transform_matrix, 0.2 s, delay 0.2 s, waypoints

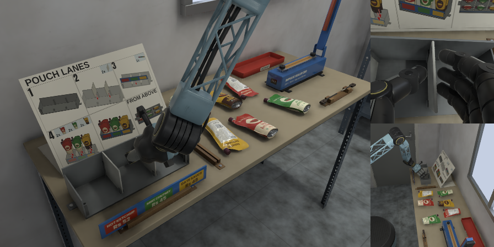R 804 162 72, 66 -26 -70, -28 -95 9, 15, tips 0 -20 176, 30 18 178, 0 18 178, -30 18 178. Base. Camera 276 632 642, 52 -64 -56, -78 -63 0
matrix: 0.691 -0.284 0.665 0.804 -0.140 -0.955 -0.262 0.162 0.709 0.088 -0.700 0.072; gripper: 0.015; thumb: 0.000 -0.020 0.176; index: 0.030 0.018 0.178; middle: 0.000 0.018 0.178; ring: -0.030 0.018 0.178
base: 0.000 0.000 0.000

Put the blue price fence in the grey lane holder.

matrix: 0.687 -0.275 0.673 0.803 -0.134 -0.958 -0.255 0.163 0.715 0.085 -0.694 0.107; gripper: 0.022; thumb: 0.000 -0.025 0.176; index: 0.030 0.023 0.178; middle: 0.000 0.023 0.178; ring: -0.030 0.023 0.178
